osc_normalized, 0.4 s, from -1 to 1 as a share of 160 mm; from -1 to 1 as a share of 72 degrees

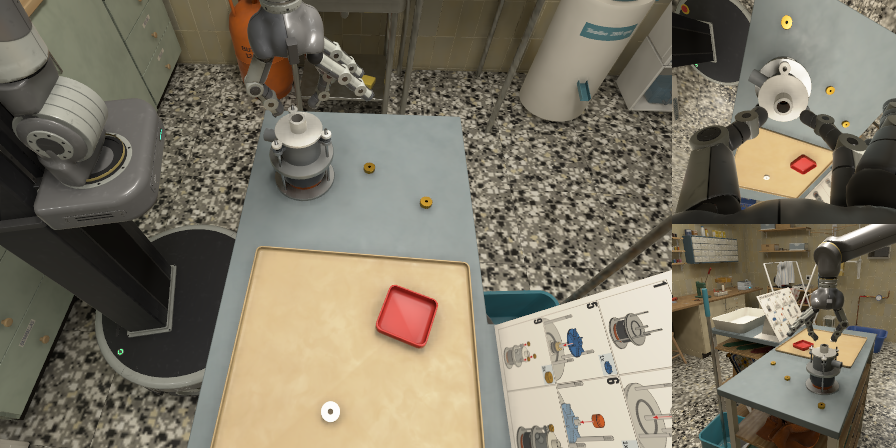R 474 -32 1074, 0 -1 -100, 99 11 0, 43, tips 0 -34 176, 30 124 157, 0 32 178, -30 124 157. Camera 476 -603 1563, 6 53 -85, 99 -14 -2

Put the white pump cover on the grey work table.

[-0.001, 0.001, -0.033, 0.000, 0.000, 0.000, 0.43, 0.000, 0.000, 0.000, 0.000, 0.000, 0.000, 0.000, 0.000, 0.000, 0.000, 0.000, 0.000]
